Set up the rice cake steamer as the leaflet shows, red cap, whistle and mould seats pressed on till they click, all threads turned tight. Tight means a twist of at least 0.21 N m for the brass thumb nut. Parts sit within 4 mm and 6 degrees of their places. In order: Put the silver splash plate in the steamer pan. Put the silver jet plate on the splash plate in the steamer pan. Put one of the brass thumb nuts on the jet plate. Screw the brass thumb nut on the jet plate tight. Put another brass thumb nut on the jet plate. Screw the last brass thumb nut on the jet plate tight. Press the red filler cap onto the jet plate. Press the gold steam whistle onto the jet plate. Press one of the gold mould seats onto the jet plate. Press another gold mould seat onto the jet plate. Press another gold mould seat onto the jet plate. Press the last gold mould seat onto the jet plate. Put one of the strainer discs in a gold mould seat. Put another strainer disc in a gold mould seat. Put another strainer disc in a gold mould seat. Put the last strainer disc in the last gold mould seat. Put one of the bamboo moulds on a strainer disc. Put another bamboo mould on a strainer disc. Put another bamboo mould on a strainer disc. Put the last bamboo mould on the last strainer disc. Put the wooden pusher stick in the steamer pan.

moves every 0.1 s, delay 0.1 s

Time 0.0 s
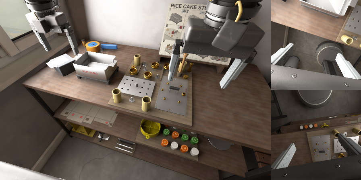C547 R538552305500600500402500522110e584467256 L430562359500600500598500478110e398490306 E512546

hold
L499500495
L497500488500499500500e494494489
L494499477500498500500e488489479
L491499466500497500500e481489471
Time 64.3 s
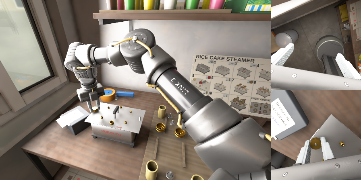C532 R450606371500600500592500539026e505525343 L376568234500600500576500565110e382491171 E466532

R500500500500557501500e499500501
R500500500500558501500e501499501
R499500500500557501500e502500501
R499500500500557501500e501500501
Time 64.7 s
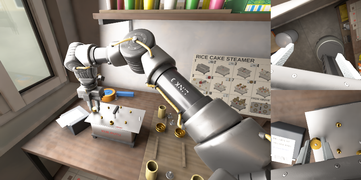C532 R450606371500600500592500461026e505525343 L376568234500600500576500565110e382491171 E466532

R499500500500557501500e500499500
R499500500500557501500e501499500
R499500500500557501500e502500501
R499500500500556501500e502501502
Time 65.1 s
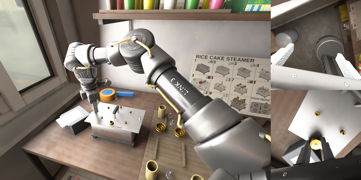C532 R450606371500600500536500407026e504525342 L376568234500600500576500565110e382491171 E466532

R499500500500557501500e502500501
R499500500500557501500e502499501
R499500500500557501500e501500501
R499500500500557501500e502501502
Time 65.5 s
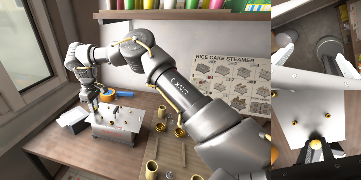C532 R450606371500600500457500410026e504525343 L376568234500600500576500565110e382491171 E466532

R499500500500557501500e501503502
R499500500500557500500e500503501
R499500500500554500500
R499500500500535501500
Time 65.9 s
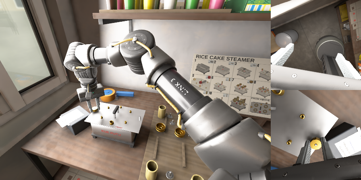C532 R450606371500600500409500459026e504526343 L376568234500600500576500565110e382491171 E466532

hold
hold
hold
R499500500500500500512
hold
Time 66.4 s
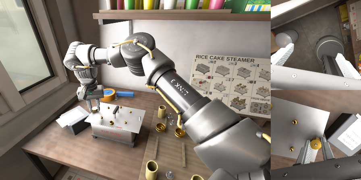C532 R450606370500600500402500480026e504528343 L376568234500600500576500565110e382491171 E466532

hold
hold
hold
hold
R501500501500488500500
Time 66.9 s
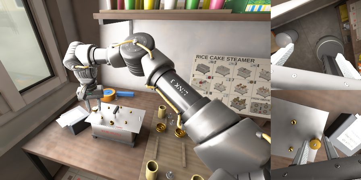C532 R449606370500600500402500479038e504528343 L376568234500600500576500565110e382491171 E466532

R501500501500466500500e502491497
R500499500500449500500
R500499499500444500500
R500499500500444500500
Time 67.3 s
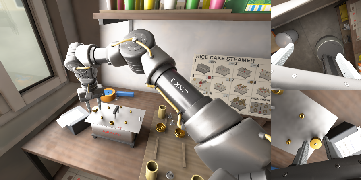C532 R450606371500600500418500442038e504525342 L376568234500600500576500565110e382491171 E466532

R501500500500443500500
R500500500500442500500e503495498
R500500500500443500500e501500500
R500500500500443500500e501502501
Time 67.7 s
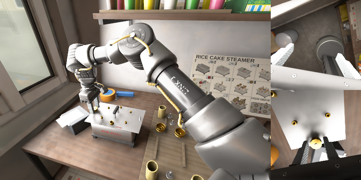C532 R450606371500600500495500400038e504522341 L376568234500600500576500565110e382491171 E466532

R500500500500443500500e501500500
R500500500500443500500e501500500
R500500500501443500500e500500500
R500500500501443500500e501500500
